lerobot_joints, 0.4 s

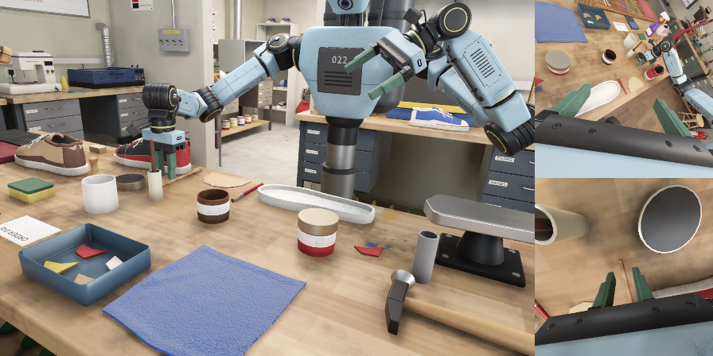R joints 44 36 -33 80 -130 105 21, 508 -332 35, -1 1 -100, -1 -100 -1, 30. L joints 41 45 -12 137 -95 85 35, 370 142 309, 39 -71 -59, -63 -67 39, 110. Torso joints 344. Camera 1188 357 359, -83 -45 -33, -49 87 3
{"right_j1.pos": 44.3, "right_j2.pos": 35.7, "right_j3.pos": -32.8, "right_j4.pos": 80.1, "right_j5.pos": -130.3, "right_j6.pos": 105.0, "right_j7.pos": 20.6, "right_grip.pos": 27, "left_j1.pos": 41.2, "left_j2.pos": 45.4, "left_j3.pos": -12.3, "left_j4.pos": 137.2, "left_j5.pos": -94.6, "left_j6.pos": 84.7, "left_j7.pos": 35.1, "left_grip.pos": 100, "t1.pos": 344.0}

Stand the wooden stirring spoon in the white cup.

{"right_j1.pos": 45.8, "right_j2.pos": 36.7, "right_j3.pos": -36.7, "right_j4.pos": 78.3, "right_j5.pos": -128.1, "right_j6.pos": 102.0, "right_j7.pos": 21.3, "right_grip.pos": 27, "left_j1.pos": 41.2, "left_j2.pos": 45.4, "left_j3.pos": -12.3, "left_j4.pos": 137.2, "left_j5.pos": -94.7, "left_j6.pos": 84.7, "left_j7.pos": 35.1, "left_grip.pos": 100, "t1.pos": 344.1}
